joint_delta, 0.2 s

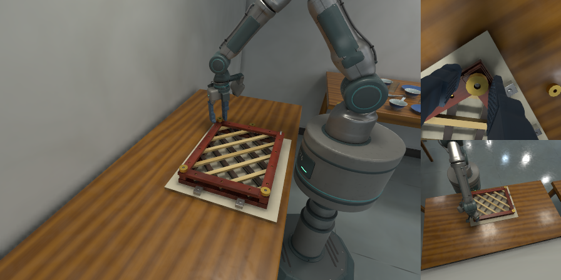R joints 20 33 109 -5 43 -126, 492 -181 77, -10 -2 -99, -94 -33 10, 41. Torso joints 202. Base. Camera 585 742 576, -3 -83 -56, -100 3 2

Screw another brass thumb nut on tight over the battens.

R494498504469480306500 B500500500
